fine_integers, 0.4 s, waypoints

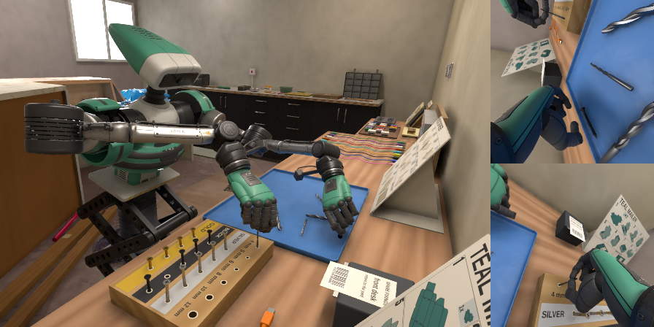R 620 -228 81, 7 -9 -99, 93 -34 10, 0, tips 17 37 106, 19 51 109, 7 44 68, -10 42 60, -21 40 55. L 771 -19 30, 59 2 -81, -2 100 1, 16, tips 17 -25 106, 17 -69 107, 6 -43 74, -10 -40 66, -22 -39 60. Base. Camera 862 -737 426, -46 83 -32, 87 49 4
62019,-22802,8085,24840,17255,76,0,1741,3693,10633,1899,5144,10871,690,4398,6764,-988,4151,6037,-2124,4048,5474,77145,-1934,2961,-181,25157,181,1635,1701,-2481,10613,1700,-6906,10747,648,-4326,7380,-1020,-3998,6573,-2153,-3941,5951,0,0,0

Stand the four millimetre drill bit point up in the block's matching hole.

61970,-22830,6554,24845,17262,77,35,1791,4055,10440,1909,4837,10712,673,4403,6745,-1033,4114,5955,-2131,4039,5462,77138,-1928,2975,-181,25155,182,1641,1646,-2434,10637,1672,-6907,10739,649,-4380,7322,-1024,-3990,6573,-2127,-3943,5952,-1,4,2
